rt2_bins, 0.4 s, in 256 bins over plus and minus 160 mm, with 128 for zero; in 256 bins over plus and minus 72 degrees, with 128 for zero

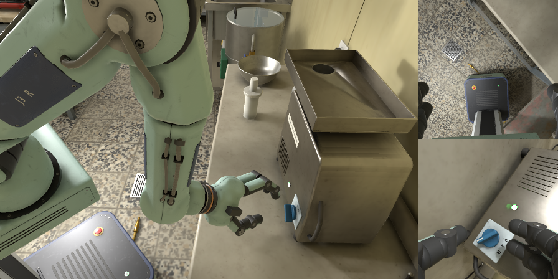R 472 -527 98, 77 -30 -57, 62 12 77, 54, tips 0 -40 177, 15 37 177, -15 37 177. L 530 -44 431, 0 0 -100, 0 -100 0, 152, tips 0 92 177, 15 -91 178, -15 -91 178. Camera 114 -711 669, 50 53 -68, 73 -68 1

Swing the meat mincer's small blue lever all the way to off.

0 130 127 126 144 104 104 161 128 129 128 128 128 128 128 128 128 128 128 128 128 128 128 0 128 128 128 128 128 128 128 128 128
